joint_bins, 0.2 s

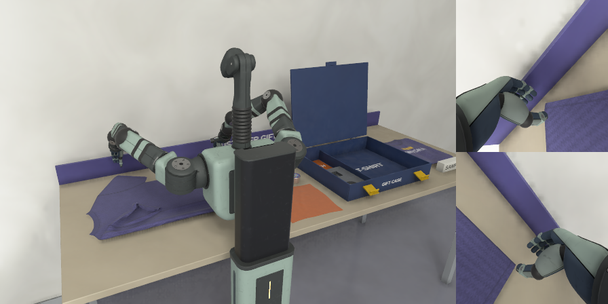R joints 123 17 37 89 36 3 -18, 621 -151 83, 0 1 -100, 100 0 0, 36, tips 12 15 104, 18 64 106, 3 64 105, -10 64 102. L joints 106 28 45 44 33 -19 -54, 717 335 91, 3 -1 -100, -100 0 -3, 36, tips 13 -15 104, 18 -64 105, 3 -64 106, -11 -64 102. Torso joints 660. Base. Camera -909 491 813, 84 -38 -40, -42 -91 -1

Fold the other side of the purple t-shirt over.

124 129 126 137 125 140 132 115 128 128 128 128 128 128 128 128 128 128 128 128 114 119 124 105 123 114 128 114 128 128 128 128 128 128 128 128 128 128 128 128 128 128 128 128
